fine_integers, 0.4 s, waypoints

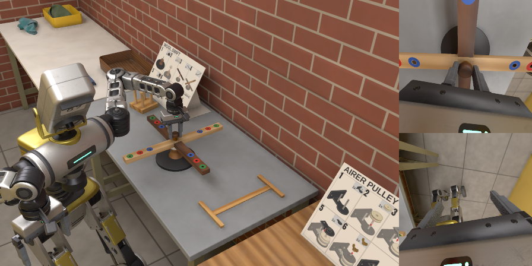R 322 -297 284, 0 0 -100, 0 -100 0, 110. L 129 465 129, 0 0 -100, -54 -84 0, 32. Base. Camera 1026 -633 1093, -48 68 -56, 81 58 1
32189,-29724,28444,-31408,-8,-2,11000,12889,46474,12885,30129,-8784,-52,3212,0,0,0

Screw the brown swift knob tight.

32174,-29695,28458,-31413,-8,-6,11000,12840,46564,12893,23657,-20645,-59,2240,-6,2,1
